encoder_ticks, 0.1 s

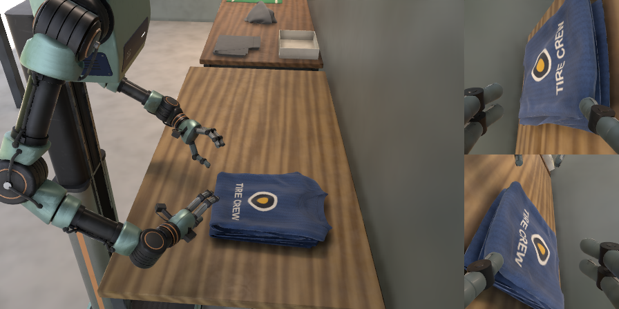R joints -30 21 89 112 -60 -97, 307 -163 152, 45 86 -24, 42 3 91, 76, tips 0 -47 146, 12 46 147, -12 46 147. L joints -44 1 103 98 -35 -97, 296 108 147, 73 -58 -36, -45 -1 -89, 76, tips 0 47 146, 12 -46 147, -12 -46 147. Torso joints 940. Base. Camera 438 -984 924, -6 81 -58, 100 7 0
1707,2286,3059,3327,1365,944,76,0,-47,146,12,46,147,-12,46,147,1547,2063,3224,3159,1647,946,76,0,47,146,12,-46,147,-12,-46,147,940,0,0,2048

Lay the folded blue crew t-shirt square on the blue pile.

1689,2305,3117,3313,1391,1018,86,0,-52,146,12,51,147,-12,51,147,1539,2081,3287,3056,1638,1089,85,0,52,145,12,-51,147,-12,-51,146,940,0,0,2048
